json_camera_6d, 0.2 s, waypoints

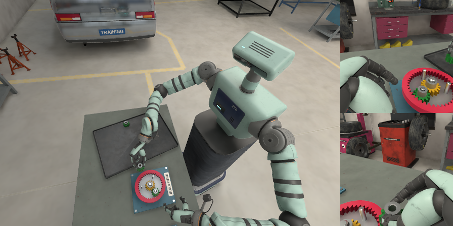R -141 253 745, 24 96 12, -91 27 -32, 6, tips 13 28 104, 13 55 105, 6 38 53. L 15 369 644, -30 -8 95, 94 -22 28, 40, tips 12 -3 104, 13 -75 106, 5 -36 62. Base. Camera 878, 8 -63 -77
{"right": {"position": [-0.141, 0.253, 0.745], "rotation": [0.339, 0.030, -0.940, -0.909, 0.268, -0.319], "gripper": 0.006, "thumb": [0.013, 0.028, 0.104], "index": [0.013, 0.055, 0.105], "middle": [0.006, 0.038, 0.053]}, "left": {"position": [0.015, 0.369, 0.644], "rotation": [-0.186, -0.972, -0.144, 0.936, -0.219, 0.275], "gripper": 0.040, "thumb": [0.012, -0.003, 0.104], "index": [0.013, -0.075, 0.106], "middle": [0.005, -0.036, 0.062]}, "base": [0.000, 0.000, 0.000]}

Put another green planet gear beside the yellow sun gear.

{"right": {"position": [-0.100, 0.271, 0.734], "rotation": [0.411, 0.005, -0.912, -0.853, 0.356, -0.383], "gripper": 0.000, "thumb": [0.013, 0.038, 0.101], "index": [0.014, 0.046, 0.102], "middle": [0.006, 0.038, 0.053]}, "left": {"position": [0.014, 0.369, 0.644], "rotation": [-0.185, -0.973, -0.139, 0.936, -0.218, 0.276], "gripper": 0.040, "thumb": [0.013, -0.004, 0.104], "index": [0.012, -0.076, 0.106], "middle": [0.005, -0.036, 0.062]}, "base": [0.000, 0.000, 0.000]}
